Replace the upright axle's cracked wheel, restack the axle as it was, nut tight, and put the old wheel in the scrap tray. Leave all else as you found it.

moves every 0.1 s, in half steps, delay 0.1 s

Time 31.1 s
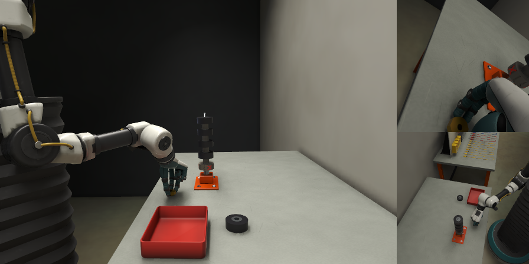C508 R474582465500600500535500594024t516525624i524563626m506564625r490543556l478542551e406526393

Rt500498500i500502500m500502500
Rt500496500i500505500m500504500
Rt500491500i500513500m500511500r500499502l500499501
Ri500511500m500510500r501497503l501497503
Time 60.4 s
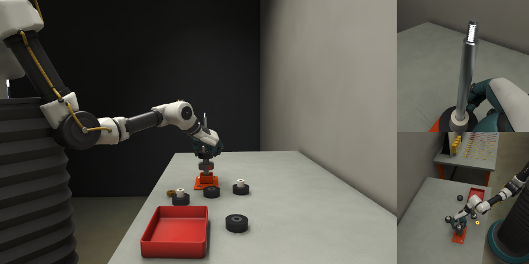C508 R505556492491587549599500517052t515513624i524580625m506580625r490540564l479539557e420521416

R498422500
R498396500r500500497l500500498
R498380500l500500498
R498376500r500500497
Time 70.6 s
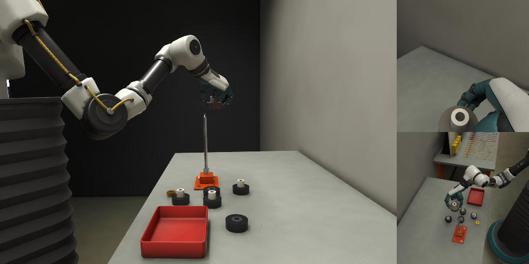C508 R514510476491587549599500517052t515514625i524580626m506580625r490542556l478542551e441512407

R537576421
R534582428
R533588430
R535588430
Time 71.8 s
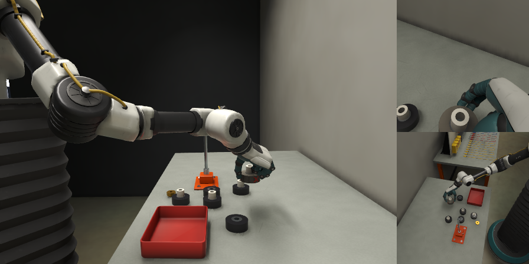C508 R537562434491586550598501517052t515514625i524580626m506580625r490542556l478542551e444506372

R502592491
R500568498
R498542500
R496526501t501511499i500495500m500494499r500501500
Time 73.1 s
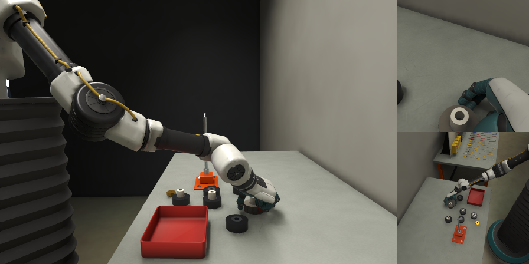C508 R538582432491586550599500517065t515507625i524587626m507586625r490541560l478540554e446508385

Rr500500502l500500502
Rr500500502
Rm499502500r500500502
Rl500500501
R496492501496500499500r500500501
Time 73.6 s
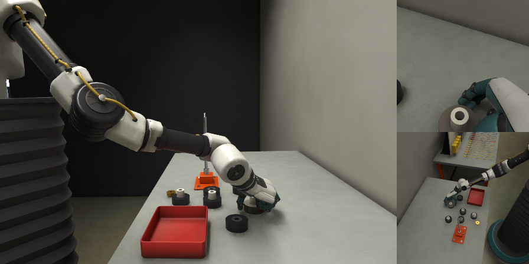C508 R538582432491586550599500517065t515507625i524587626m506587625r490540565l478540558e446508385

R496486503491500498500
R497476505485500499500m501500500l501499501
R497466505481500498500m501499500
R497468505479500496500t500511500i500490500m500488500
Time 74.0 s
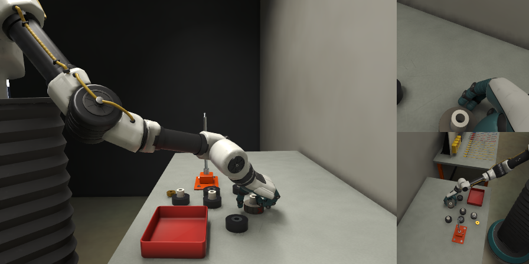C508 R538580432492590544599501517066t515507625i524587626m506588625r490540566l479539559e445509384

R497476505483500495500m500488500
R499484504489500496500t500510500i500490500m500488500
Rt500503500i500494500m500495500
R498496500498500500500t500503500m500497500
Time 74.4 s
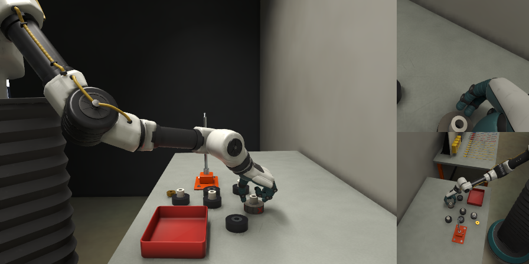C508 R538576432495594534599500517044t515517625i524576626m506575625r490540566l479539560e443510384

Rt500503500
Rt500511500i500487500m500488500
Rt500512500i500486500m500488500
Rt500513500i500492500m500488500
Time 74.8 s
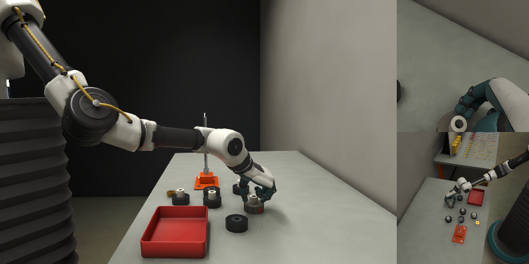C508 R538576432494594534599500517029t515523625i524568626m506568626r490540566l479539560e443510384

Rt500505499i500495499
Rt500501499i499496499m500499499
Rt500505498i499492498m500498498r500500499l500500499
Rt501510497i499492498m500497498r500500497l500500497
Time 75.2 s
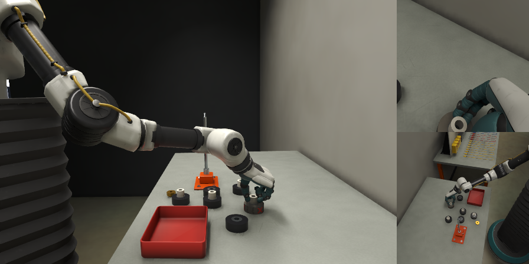C508 R538576432494594534599500517018t515528625i524561626m506561625r490540566l479539560e443510384

Rt502512497i499493498l501500497
Rt502513497i499493498m500496499r500500497
Rt502512497i498492498r500500497l501501497
hold
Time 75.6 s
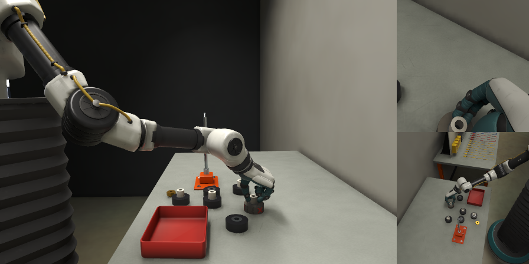C508 R538576432494594534599500517016t514530624i525561626m507561625r490540563l479539557e443510384

Rr500500497
Rr500500497l500500498
hold
Rt503511497r500501497l500500498
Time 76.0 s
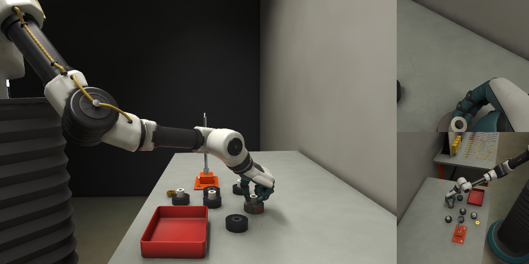C508 R538576432494594534599500517016t514530624i524561626m507561625r491540559l479540554e443510384

hold
R496496503
Rr499501499l500501499
hold
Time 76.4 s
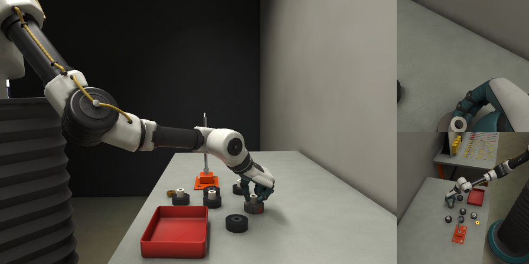C508 R538576432494594534599500517016t515530624i524561626m507560625r491541557l479540552e443510384

hold
R498476500r500502499l500501499
R498456498
R494442491500498500500
R487442476500494500500
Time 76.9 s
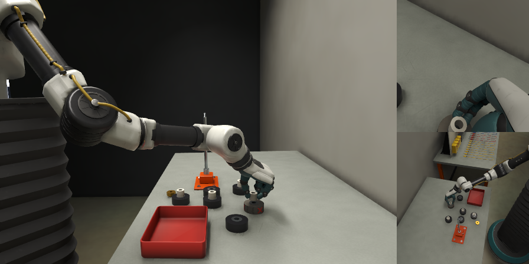C508 R538573432494594534599500517016t515530624i524561626m507560625r490543556l478542551e443510382

R478456451500488500500
R468474425500480500500
R460492404500476502500
R456496397500474500500
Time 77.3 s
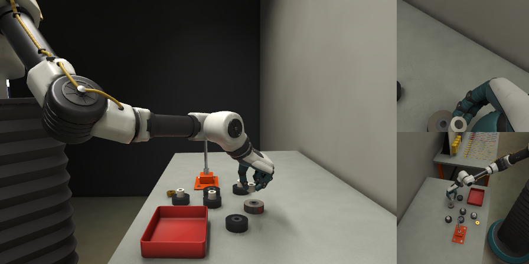C508 R534565423492594533597500524016t515530624i524561626m507560625r490543556l478542551e443504366

R461500408500476500500
R466506425500480500500
R479516455502488502500
R487526478500494502500
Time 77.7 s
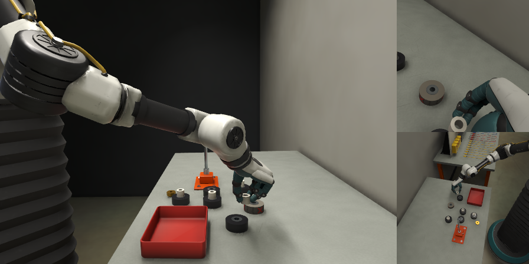C508 R527565405487594531592500539016t515530624i524561626m507560625r490543556l478542551e443489348

R495518495
hold
hold
R498496502
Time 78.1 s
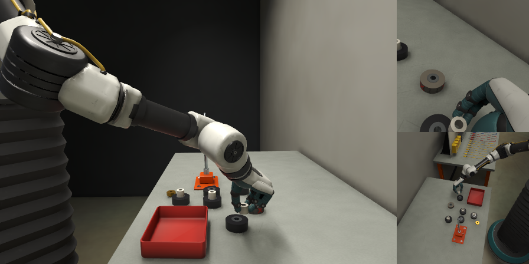C508 R526569402485594531591500542016t515530624i524561626m507560625r490543556l478542551e443490348

hold
R493502507
R489508518
R483516528
R482520532
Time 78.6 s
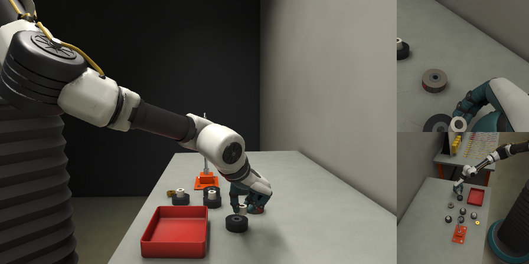C508 R525570403485594531591500541016t515530624i524561626m507560625r490543556l478542551e443491349

R483524526
R489522517t501511497i498491497
R495516507t501506499i499495499m500498500
Rt501500500i501500500m500499500
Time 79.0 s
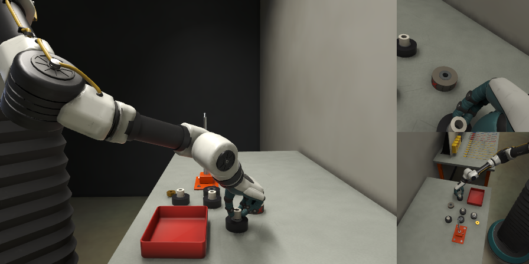C508 R522576408485594531591500541016t515530624i524561626m507560625r490543556l478542551e440497353

Rt500498500i500502500m500502500
Rt500496500i500505500m500505500
Rt500490500i499514499m500512500r500499502l500499501
Rt500479500i499524499m500522500r500496504l500498505
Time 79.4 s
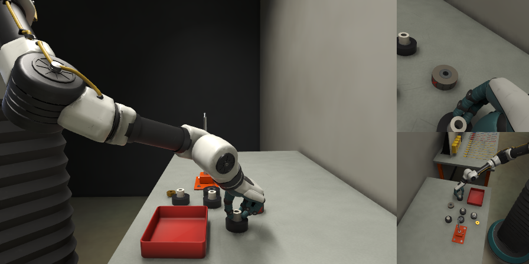C508 R523576408485594531591500541023t515526625i524564626m507563625r490543556l478542551e440498354

Rt500477500i500525499m500525500r500499505l500499504
Rt500484500r500499503l501498504
Ri500507500r500501505l501499504
Rl501499504
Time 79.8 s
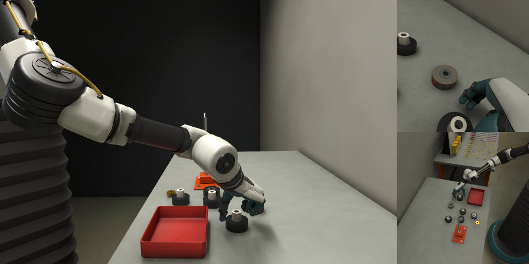C508 R523576408485594531591500541071t515503625i524591625m507589625r490541561l478539555e440498354

hold
Rr500500502
Rl500500501
Rr500499501
Rr500499501
hold
R496500501502500500500
R496504501504500501500
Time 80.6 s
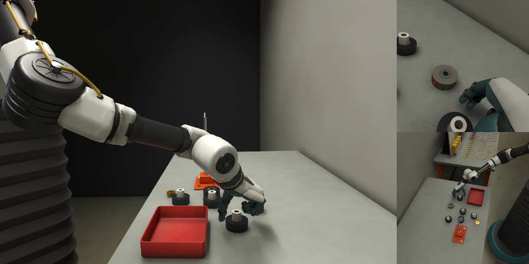C508 R523576408485594531591500541073t515502625i524591626m507590625r490540566l479539559e440498354

R496510499509500504500
R498514498513500505500
R498516498516500507500
R498514500516500507500
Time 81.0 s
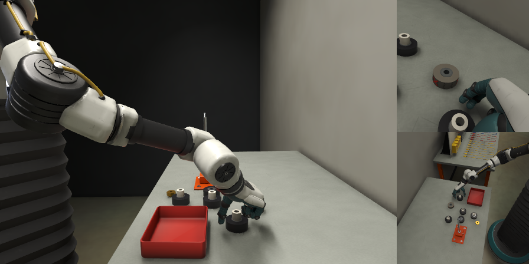C508 R522579407483592537591500541073t515502625i524591626m507590625r490540566l479539560e440498355

R500512502513500505500
R498508502509500504500
R498502502505500503500
R498498500
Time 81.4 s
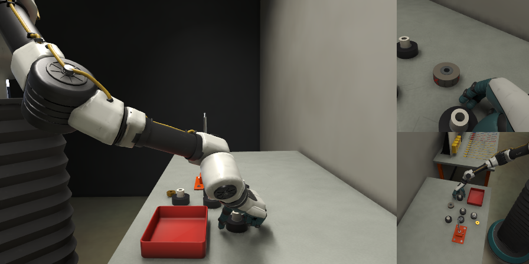C508 R522582408480587545591500541073t515502625i524591626m507590625r490540566l479539560e443499358

hold
Rt500504500i500496500m500494500
Rt500510500i500490500m500488500
Rt500510500i500490500m500488500
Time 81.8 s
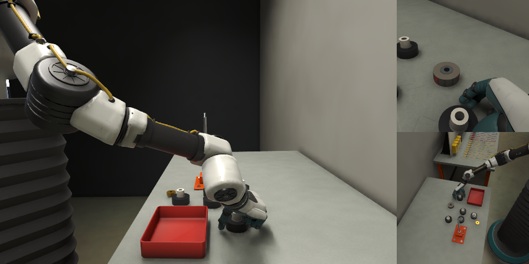C508 R522582407479587545591500542072t515503625i524591626m507589625r490540566l479539560e443499359

Rt500510500i500490500m500495500
Rt500497500i500496500m500501500
Rt500499500i500500499m500499500
Rt500505499i500498499m500495499r500500499l500500499
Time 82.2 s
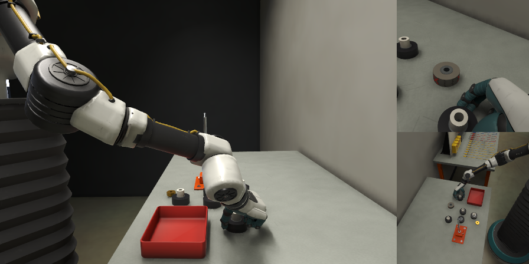C508 R522582407479587545591500541054t515511625i524580626m507580626r490540566l479539560e443499359

Rt500512499i500495499m499493499r500500497l501500497
Rt500514499i499494500m499492499
Ri499494500r500500497
Rt501515498i499492499m500491498r500500497l501500497
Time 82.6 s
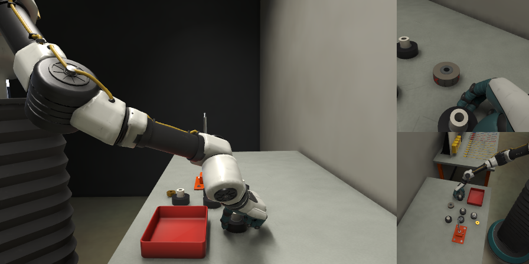C508 R522582407479587545591500542052t515512624i524579625m506578625r490540564l479539557e443499359

hold
Rr500500497
Rr500500497l500500498
R496486503
R496468503
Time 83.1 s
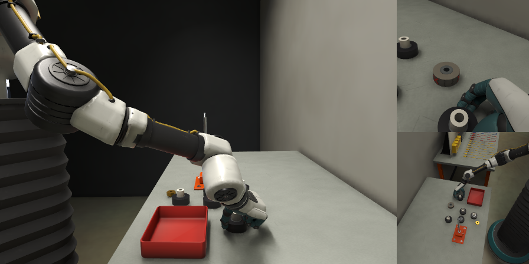C508 R522582407479587545591500542052t515511624i523578625m506578625r491540560l480539554e443499359

R498442502r499501498l500501499
R499414506
R499398525
R496398552r500501499l500501499
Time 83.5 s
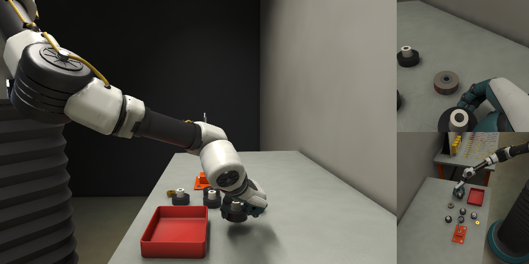C508 R522573408479587545591500541052t515511624i523578625m506578625r490540557l479540552e443493351

R497408576
R498418592
R502424598r500502499l500501499
R500426600
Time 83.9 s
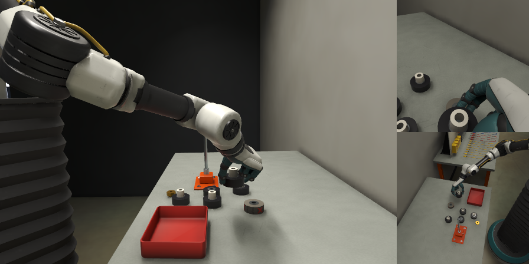C508 R522555420479587545591500542052t515511624i523578625m506578625r490541557l478541551e446486347

R491426598
R476426593502500500500
R467422586502502500500
R466418582502508500500
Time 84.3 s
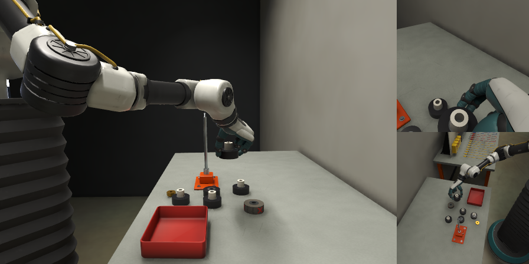C508 R521541439479587545591500541052t515511624i523578625m506578625r490543556l478542551e446492354

R470414582500512500500
R472414581500514500500
R472414583500514500500
R472416585500514500500
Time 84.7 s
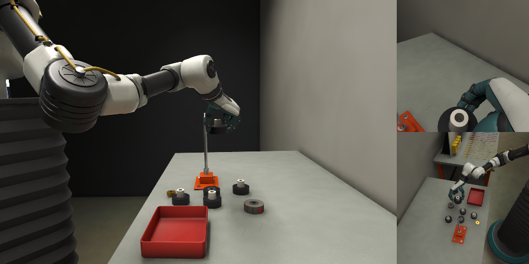C508 R515525455483587547594500535052t515511624i523578625m506578625r490543556l478542551e446501365

R474424591500514500500
R473440599500514500500
R472464604500514500500
R471486606500514500500
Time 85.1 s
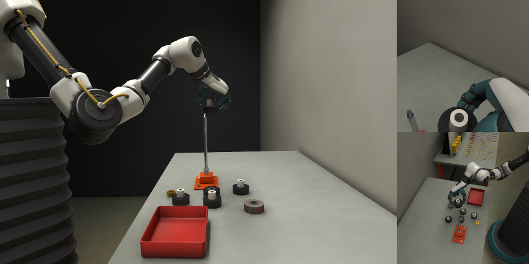C508 R510511472487586549597500525052t515511624i523578625m506578625r490543556l478542551e443512394

R476500591500510500500
R481504569500508500500
R490502539
R493500516
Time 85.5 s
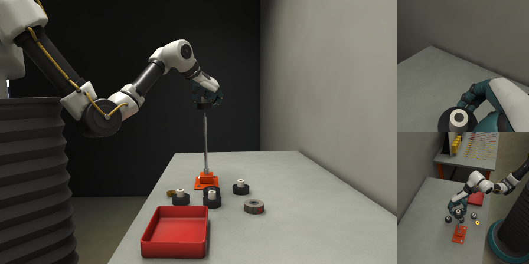C508 R506510490491586550598500518052t515511624i523578625m506578625r490543556l478542551e433514421

R496496503
hold
hold
R498508502498500498500
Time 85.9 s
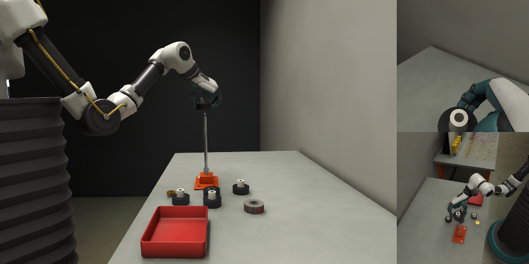C508 R505510492491586550599500517052t515511624i523578625m506578625r490543556l478542551e431514424

R500518502496500499500
R500526500
R498526500
R496522499
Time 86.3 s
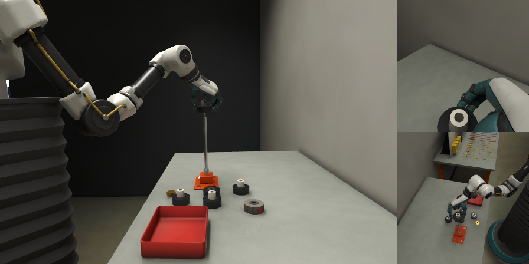C508 R506513493491587548599500517052t515511624i523578625m506578625r490543556l478542551e430514424

R496516501
R496506501
hold
hold
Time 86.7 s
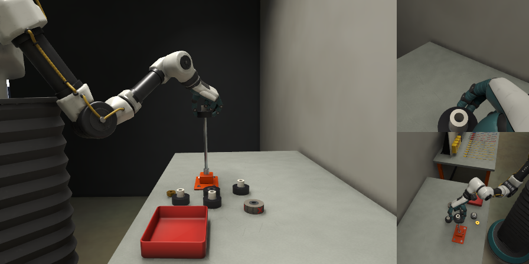C508 R506518493491587548599500517052t515511624i523578625m506578625r490543556l478542551e429515423

hold
R498510500
R498526500
R496538499
R496546499
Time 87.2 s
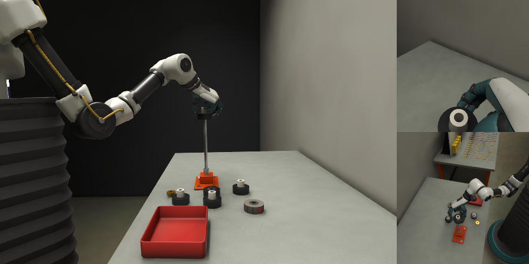C508 R506520493491587548599500517052t515511624i523578625m506578625r490543556l478542551e428516422

R498560500
R498574500
R496588501
R496596499
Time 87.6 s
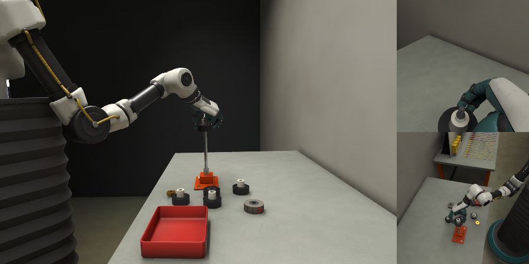C508 R506532493491587548598500517052t515511624i523578625m506578625r490543556l478542551e425518419

R496598499
R498598500
R498594500
R498584498
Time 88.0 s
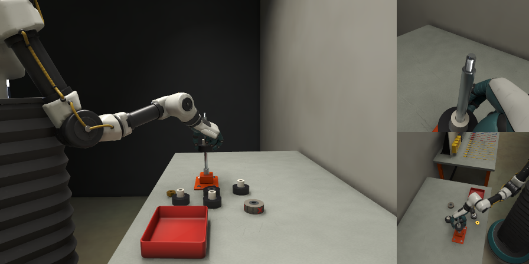C508 R506552493491587548598500517052t515511624i523578625m506578625r490543556l478542551e421520417

R496564499
R496542501t501512500i500495500m500494499
R498518500t500504500i500498500m500498500
Rt500499500i500501500m500501500
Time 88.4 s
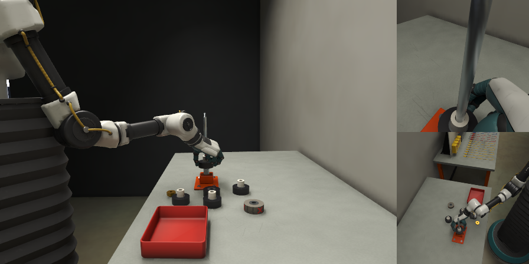C508 R506566493491587548598500517052t515511624i523578625m506578625r490543556l478542551e420520417

Rt500497500i500503500m500503500
Rt500495500i500505500m500505500
Rt500490500i500512500m500513500r500498504l500499503
Rt500494500i500510500m500510500r500499504
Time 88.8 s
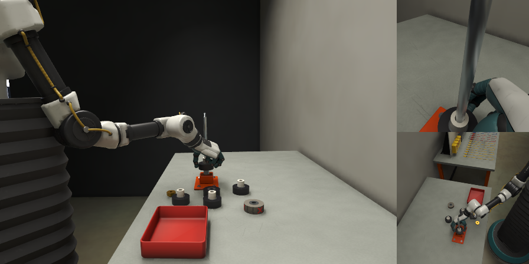C508 R506567492491587548599500517060t514507624i524582625m506582626r490543556l478542551e420520417

Ri500506500r500498507l501498506
Rl501499503
Rt501501500r500500504l500500502
Rr500500502l500500502
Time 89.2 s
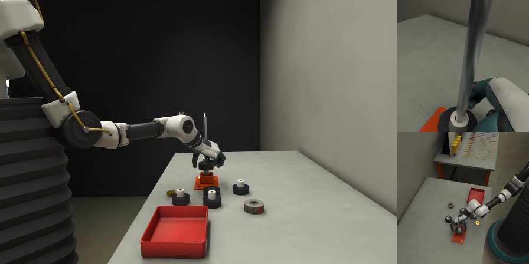C508 R506567492491587548599500517074t514502624i524591625m506591625r490540563l479540556e420520417

Rr500500502
hold
Rr500500502l500500502
R498496492
R501494475
R506492450
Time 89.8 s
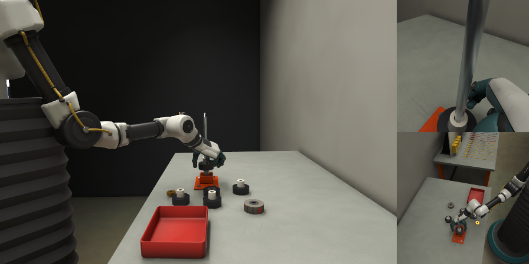C508 R506567492491587548599500517073t515503624i524591625m506591625r490541566l478539559e420520417

R511490422
R511488402500496500500
R511488392500490500500
R509488386500484500500
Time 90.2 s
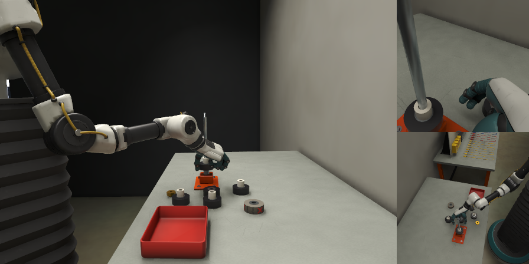C508 R508566476491587548598500519073t515503624i524591625m506591625r490541566l478540559e422522404

R507488386502480500500
R505486387502478500500
R504486391502478502500
R505490403500480502500
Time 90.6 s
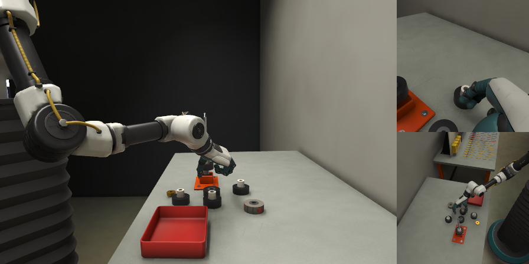C508 R510564453485587547595499531073t515503624i524591625m506591625r490541566l478540559e428517378

R504496422500482502500
R501508447500488500500
R500522471500494500500
R498524490
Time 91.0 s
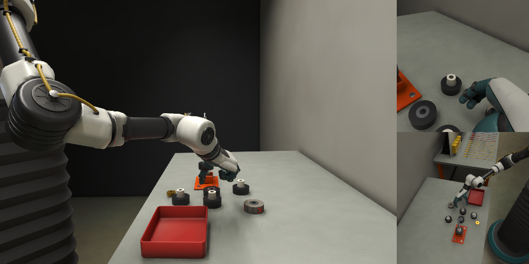C508 R511565439480587546591500541073t515503624i524591625m506591625r490541566l478540559e434507361

hold
R498502500500500500500
hold
hold
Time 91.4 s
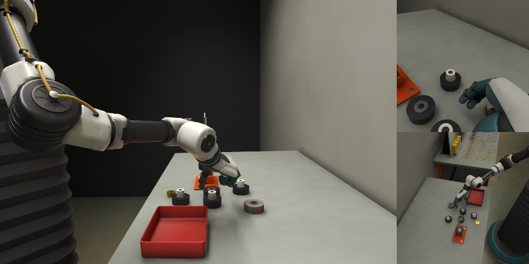C508 R511567438479586546591500542073t515503624i524591625m506591625r490541566l478540559e434507361

hold
hold
R493512514
R488528523
R485546528
